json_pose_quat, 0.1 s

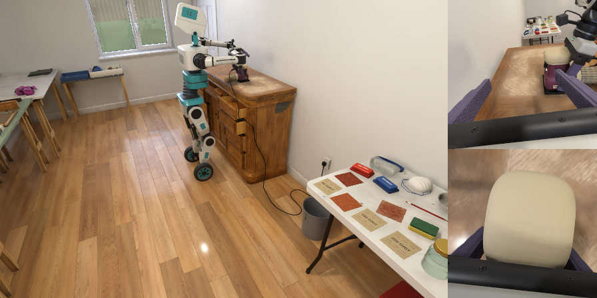R 494 -33 977, 37 1 -93, 2 -100 0, 98. L 594 150 1124, 16 -94 -31, -99 -17 -1, 128. Base. Camera -571 -2288 1669, 30 80 -52, 93 -37 -4
{"right": {"position": [0.494, -0.033, 0.977], "rotation": [0.004, -0.982, -0.011, -0.186], "gripper": 0.098}, "left": {"position": [0.594, 0.150, 1.124], "rotation": [0.375, 0.617, -0.524, 0.452], "gripper": 0.128}, "base": [0.000, 0.000, 0.000]}

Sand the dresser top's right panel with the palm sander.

{"right": {"position": [0.513, -0.035, 0.957], "rotation": [0.002, -0.985, -0.009, -0.171], "gripper": 0.088}, "left": {"position": [0.596, 0.150, 1.122], "rotation": [0.376, 0.618, -0.523, 0.451]}}
